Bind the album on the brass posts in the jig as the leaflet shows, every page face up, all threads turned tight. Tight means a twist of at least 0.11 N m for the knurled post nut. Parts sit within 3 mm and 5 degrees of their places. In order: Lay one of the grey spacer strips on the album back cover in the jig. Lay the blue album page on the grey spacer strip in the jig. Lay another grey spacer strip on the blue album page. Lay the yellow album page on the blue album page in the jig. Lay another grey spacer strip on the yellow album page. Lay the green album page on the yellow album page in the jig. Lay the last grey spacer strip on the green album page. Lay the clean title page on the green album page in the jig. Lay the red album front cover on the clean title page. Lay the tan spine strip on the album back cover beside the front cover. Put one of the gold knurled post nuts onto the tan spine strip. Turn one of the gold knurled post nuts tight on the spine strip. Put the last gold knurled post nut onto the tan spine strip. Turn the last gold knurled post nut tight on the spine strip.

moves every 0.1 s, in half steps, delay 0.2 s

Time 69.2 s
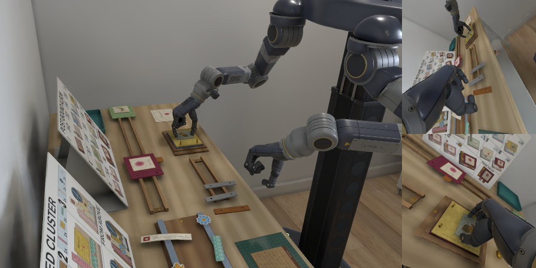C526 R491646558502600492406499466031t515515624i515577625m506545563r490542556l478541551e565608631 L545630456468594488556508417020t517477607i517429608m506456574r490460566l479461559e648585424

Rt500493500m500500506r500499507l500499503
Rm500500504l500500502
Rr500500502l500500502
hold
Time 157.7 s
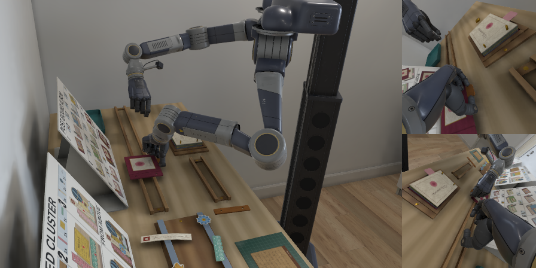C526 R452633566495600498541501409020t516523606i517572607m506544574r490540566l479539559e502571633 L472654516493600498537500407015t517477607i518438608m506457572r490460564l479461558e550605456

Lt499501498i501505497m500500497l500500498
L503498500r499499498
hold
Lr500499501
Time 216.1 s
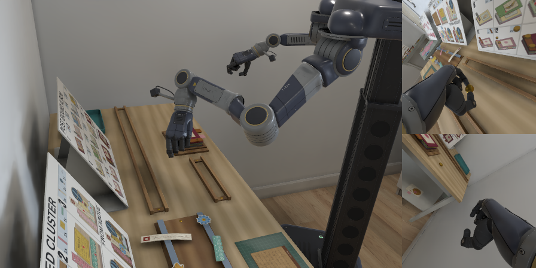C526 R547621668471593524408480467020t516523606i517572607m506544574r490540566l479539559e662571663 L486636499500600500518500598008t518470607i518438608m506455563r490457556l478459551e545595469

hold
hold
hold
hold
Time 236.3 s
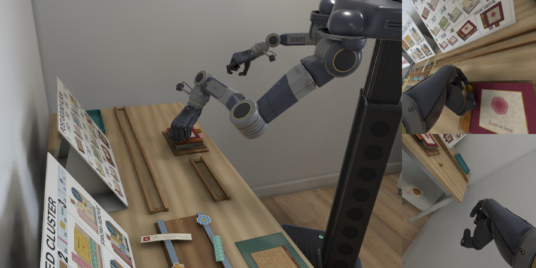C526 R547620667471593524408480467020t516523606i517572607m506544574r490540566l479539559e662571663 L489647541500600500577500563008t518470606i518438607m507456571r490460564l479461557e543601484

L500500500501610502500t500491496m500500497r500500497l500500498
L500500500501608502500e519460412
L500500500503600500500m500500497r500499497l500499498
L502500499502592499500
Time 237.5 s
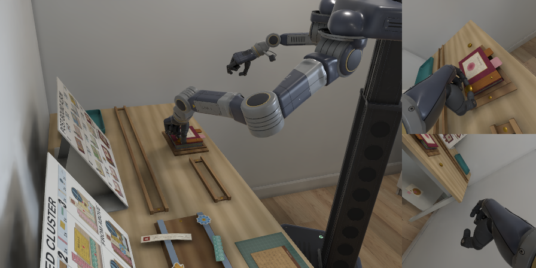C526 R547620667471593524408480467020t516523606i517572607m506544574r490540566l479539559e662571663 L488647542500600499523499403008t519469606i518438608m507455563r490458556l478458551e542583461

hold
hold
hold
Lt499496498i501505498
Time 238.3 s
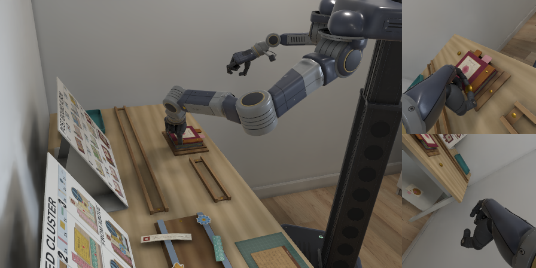C526 R547620667471593524408480467020t516523606i517572607m506544574r490540566l479539559e662571663 L488647542500600499506499400009t519470607i518437608m507455563r490458556l478458551e541583463

L500498497500440500500t499503500i499496500e512482471
L503498497500430500500m500501503r500501502l500501502e515490474
L507498499502428499500m500500506r500501504l500501503e526530488
L506498500502428499500m500500506l501503504e530550501
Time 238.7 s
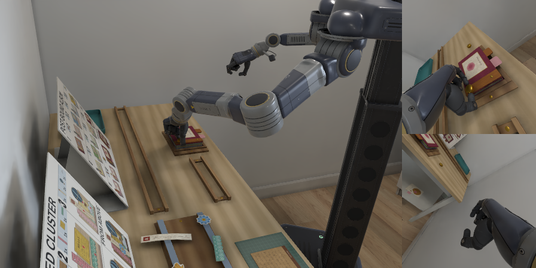C526 R547620667471593524408480467020t516523606i517572607m506544574r490540566l479539559e662571663 L488647541500600499546500411015t518474607i517433608m507456564r490458556l478459551e544581457

L502498499500426500500t499500500m500500506r500501506l501501505
L502498499500420500500m500501505
L502498499500412500500m500501504r500500504l500500503
L500500497500404500500r500500502e496550562
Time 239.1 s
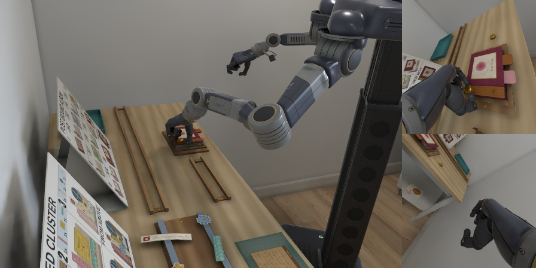C526 R547620667471593524408480467020t516523606i517572607m506544574r490540566l479539559e662571663 L489647541500600500582500443015t517474607i517432608m507456571r490460562l479461556e549589457

L502500496499400498500r500500502l500500502
L503500497499398498500e474526589
L503502497499398498500m500500501
L503502497497398497500e462498597
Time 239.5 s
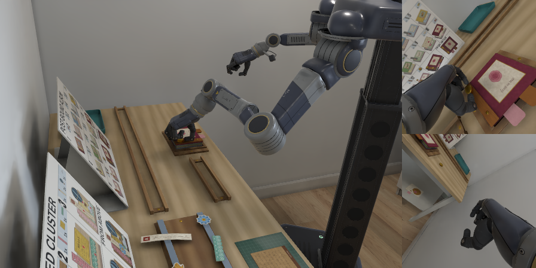C526 R547620667471593524408480467020t516523606i517572607m506544574r490540566l479539559e662571663 L489647541500600502598500521015t517474607i517432608m507457574r490460565l478461559e548602474

L506502498497398497500
L504500499497398500500e472486599
L507502499499406498500t501495500i501505500
L504498499499432498500t501490500
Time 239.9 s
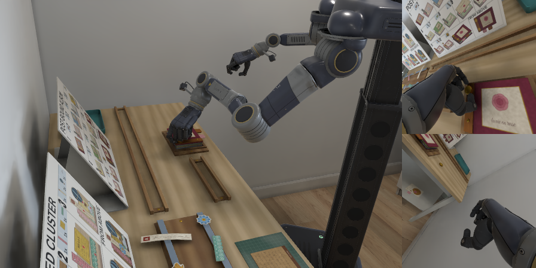C526 R547620667471593524408480467020t516523606i517572607m506544574r490540566l479539559e662571663 L489647541499600501564499577015t517474607i517432608m507457574r490460566l478461559e543602489

L504500499500462497500t501495500i501505500
Lt500501500i501506500
L502500496500508500500t500502498i500504498m500500499
L500500494500550500500t500497497i501506496m500500497r500500498l501500498e504506456
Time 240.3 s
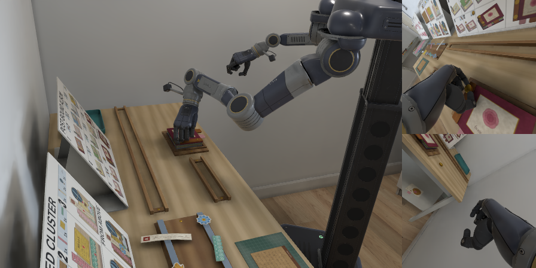C526 R547620667471593524408480467020t516523606i517572607m506544574r490540566l479539559e662571663 L490647542500600501525499597008t518469607i518436609m507457574r490460566l478461559e540599503

L500498497500590500500t500491496i501507495r500500497
L500498497500606500500m500500497l501500497e518510405
L502498499501608502500t500490496i501509496m500500497r500500497
L502498499501608502500i502510496m500500497r500500497l501500498e527494397
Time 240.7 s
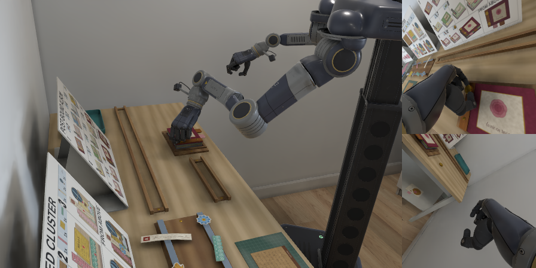C526 R547620667471593524408480467020t516523606i517572607m506544574r490540566l479539559e662571663 L489647541500600500573499569008t518470606i518438608m507457571r490460563l479461557e542601489

L502498499501608502500m500500497l500500498
L499498498501608502500m500500497r500500497l500500498e525472407
L499498498501604502500
L500498500501596502500m500500497r500499497l500499498e502446435
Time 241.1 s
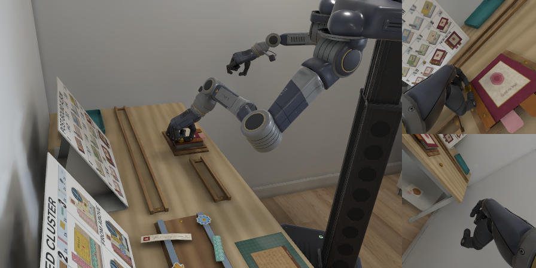C526 R547620667471593524408480467020t516523606i517572607m506544574r490540566l479539559e662571663 L489647541500600500600500494008t518470606i518438608m507457568r490460560l479460555e548598467

L500498500500590500500
L499498498500582500500
L497498497503572500500m500499498r500499498l500499498
L497500497503566500500
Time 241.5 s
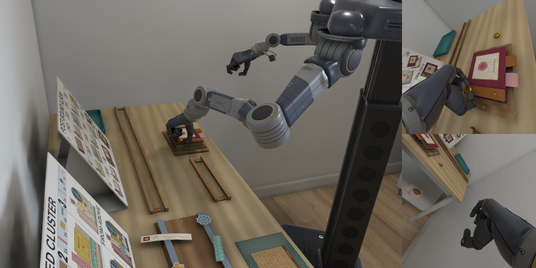C526 R547620667471593524408480467020t516523606i517572607m506544574r490540566l479539559e662571663 L489647542500600499578499437008t518469607i518438608m507457565r490459558l478460553e548589458

L496500498500566500500
L496500498500570500500t500492496m500499499r500498499
L497500500500574500500
L500500500502558499500
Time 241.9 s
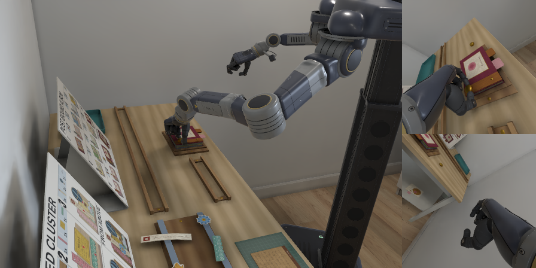C526 R547620667471593524408480467020t516523606i517572607m506544574r490540566l479539559e662571663 L488647542500600499529500404008t519469606i518438608m507456563r490458556l478459551e544583459

L500500500502528499500
hold
hold
Lt499494497i501508496
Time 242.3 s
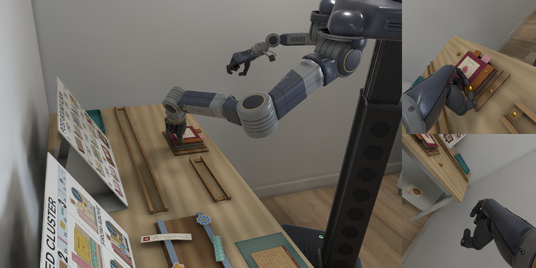C526 R547620667471593524408480467020t516523606i517572607m506544574r490540566l479539559e662571663 L489647542500600500503500400008t519469606i518438608m507455563r490457556l478459551e541585463

L499498498500494500500t500498499i501503499
L499498498500488500500t500501500i500499500
L499498498499480498500t500503500i500498500
L500498500500458497500t499504501i499496500e508488479
L502498499500436500500t499504500i499496500
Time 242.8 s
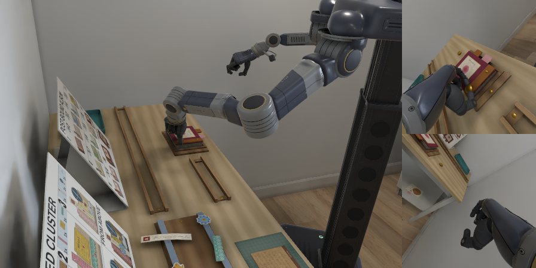C526 R547620667471593524408480467020t516523606i517572607m506544574r490540566l479539559e662571663 L488647542500600500509500400010t519470607i518437608m507455563r490457556l478459551e542585462

L506498498500428500500e522504473
L507496499502428499500m500501503r500501502l500501501e530540489
L503496500502426499500t499500500m500501507r500503503l501503503e530552503
L502498499500422500500m500502507r500502506l501502505
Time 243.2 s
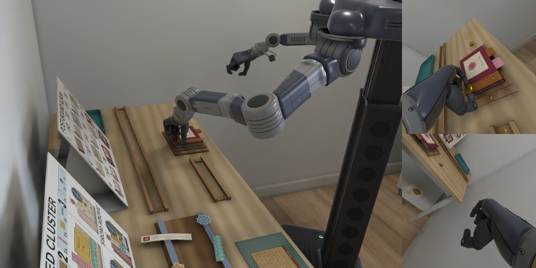C526 R547620667471593524408480467020t516523606i517572607m506544574r490540566l479539559e662571663 L488647542500600499547499412016t518474607i517433608m507455563r490457556l478459551e545583457

L502500499500416500500i500500499m500501507r500501504
L502500499498410501500m499500505r500500503
L500500497497404500500r500500502l500499503e493544565
L503500497499400498500l500500504
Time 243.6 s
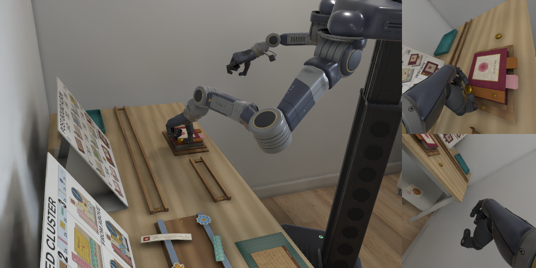C526 R547620667471593524408480467020t516523606i517572607m506544574r490540566l479539559e662571663 L489647542501600501592499460015t517475607i517433608m507457571r490459561l479461556e551598463

L503500497499400498500m500500501r500500502l500500503e473520587
L503502497497398500500r500500502
L503502497496398498500e462494597
L506502498497398497500r500500502
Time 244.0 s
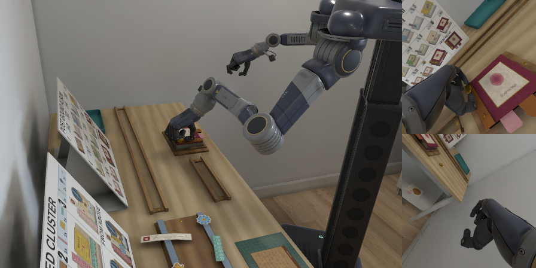C526 R547620667471593524408480467020t516523606i517572607m506544574r490540566l479539559e662571663 L488647541500600501595499533015t517474607i517432608m506457574r490459563l478461559e547603480

L504500499499398498500e471482597
L506502500499410498500t500493499i501506500
L504500499499438498500t500495500i500501500
L503498497499468498500t500496499i500503499m500500499r500500499l500500499
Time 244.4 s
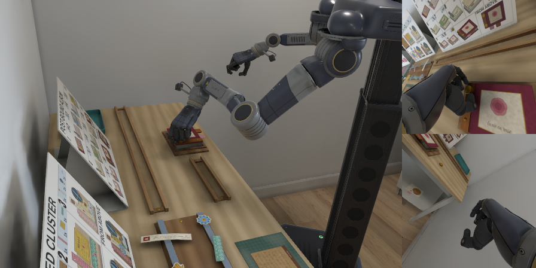C526 R547620667471593524408480467020t516523606i517572607m506544574r490540566l479539559e662571663 L489647542500600501546499589015t517474607i517432608m506457574r490460565l478461559e541600500

L502498496t500503500i500505500m500500501r500500501l500500501
L502498496500516500500i500505501
L502500496500560500500t500501500i500499500m500500501
L502500499500594500500t500496499i500501498m500500499r500500499l501500499e514514416
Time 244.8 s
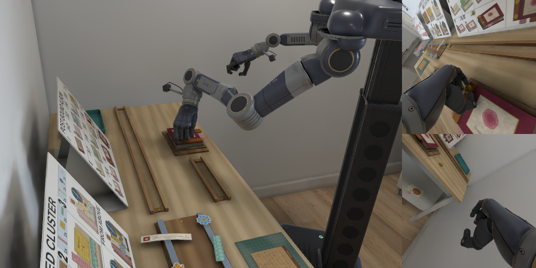C526 R547620667471593524408480467020t516523606i517572607m506544574r490540566l479539559e662571663 L489647542501600500526500597010t517471606i518436607m506457573r490460565l478461559e540599504

L502500499501606502500t500494498i501503497m500500497r500500497l501500497
L500498497501608502500t500493497i501506497e524502397
L502498499500608500500t500493498i501507498m500500497r500500497l501500497
L500498497500608500500t500492497i501507497m500500497r500500497l501500497e528484401
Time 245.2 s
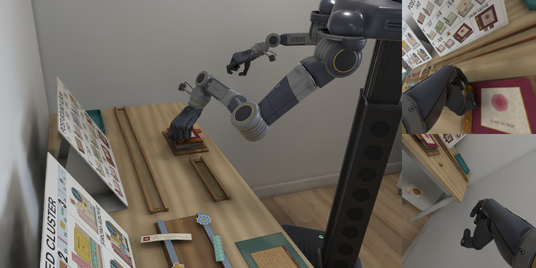C526 R547620667471593524408480467020t516523606i517572607m506544574r490540566l479539559e662571663 L489647542500600500576500565009t518471606i518437607m506457573r490460565l479461559e543602488

L500498500503608500500i501508497m500500497
L499498498503604500500m500500497r499500497l500500498e515458420
L499500498503596500500m500500497r499500497l500500498
L499500498503588500500t501491496i502510496m500500497l500500498
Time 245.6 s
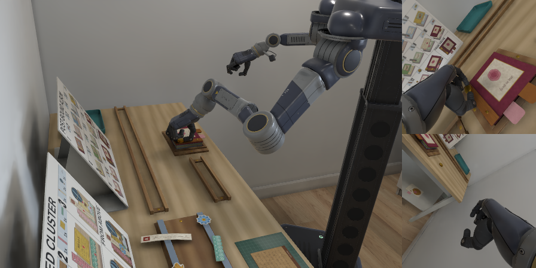C526 R547620667471593524408480467020t516523606i517572607m506544574r490540566l479539559e662571663 L489647542501600499599499489008t518470606i518437607m506457569r491460561l480461555e549599467

L499500498501580502500m500500497r500499497l500499498
L497500497500574500500
L496500498500572500500t500490496m500499498l500499499
L496500498500572500500
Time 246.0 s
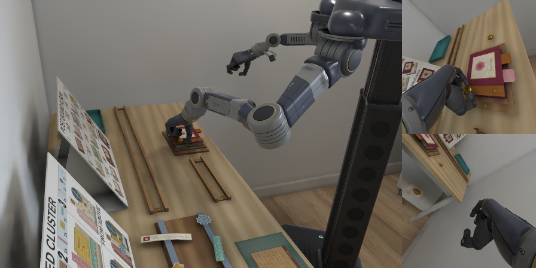C526 R547620667471593524408480467020t516523606i517572607m506544574r490540566l479539559e662571663 L489647542500600499565499424008t519470606i518437608m506457565r490460558l479460553e547585457

L496502498502574499500m500499498r500499499l500499499
L497502500502570499500
L497500500503544500500
L497500500502516499500t498490496m500499500r500498499
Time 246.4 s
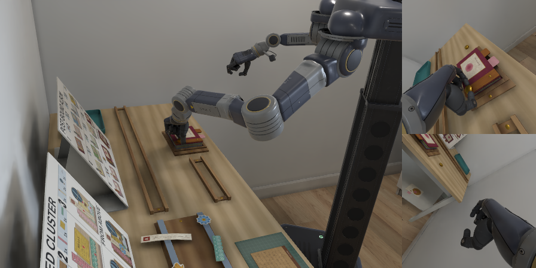C526 R547620667471593524408480467020t516523606i517572607m506544574r490540566l479539559e662571663 L489647542500600499516499401008t519470607i518438608m506456563r490459557l478459552e542585462

hold
L497500500500500500500
hold
hold
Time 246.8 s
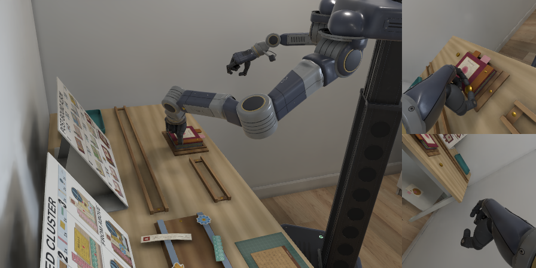C526 R547620667471593524408480467020t516523606i517572607m506544574r490540566l479539559e662571663 L489647542500600500502500400009t519470607i518438608m506455563r490457556l478459551e542586464

L502500499500500500500
hold
hold
hold
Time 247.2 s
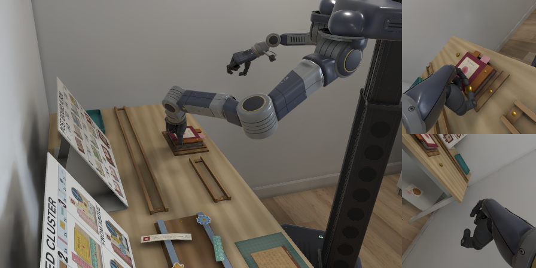C526 R547620667471593524408480467020t516523606i517572607m506544574r490540566l479539559e662571663 L489647542500600500501500400009t518470607i518438608m506455563r490457556l478459551e542586464

L502498499500500500500
hold
hold
hold
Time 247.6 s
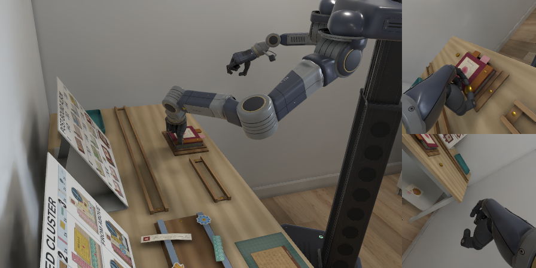C526 R547620667471593524408480467020t516523606i517572607m506544574r490540566l479539559e662571663 L489647542500600500501500400009t518470607i518437608m506455563r490457556l478459551e542586463

Lt500491496
L499500498500496500500t500496498i501505498
L496502498500492500500t500501500i500499500
L494502500500488500500t500502500i500498500
L496502498500480497500t499504501i499497500
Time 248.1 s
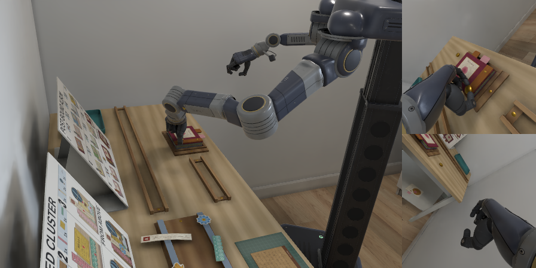C526 R547620667471593524408480467020t516523606i517572607m506544574r490540566l479539559e662571663 L489647542500600500503500400009t518470607i518438608m506455563r490457556l478459551e542586463

L499500498502458499500t499504501i499496500
L503500497500436500500t499503500
L506498498500426500500t500501499i500497500m500501505r500501502l501502502e526510475
L506496500500424500500m500501506r500502506l500502505e534542494
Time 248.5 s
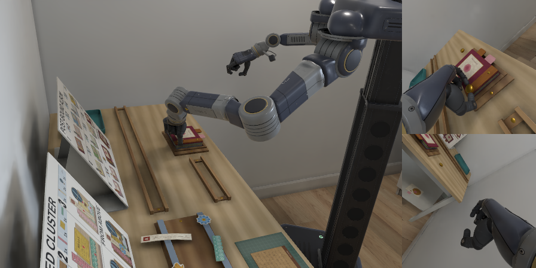C526 R546621667472593524408480467020t516523606i517572607m506544574r490540566l479539559e662571663 L488648542501600500527500404015t517474608i518434608m506455563r490457556l478459551e545586459

L503498500500422500500m500500506r500502504l501502505
L502498499500416500500m500500506r500502507l500501503
L502498499500412500500m500501505l500500502
L502500499500406500500m500501504r500501505l500500502
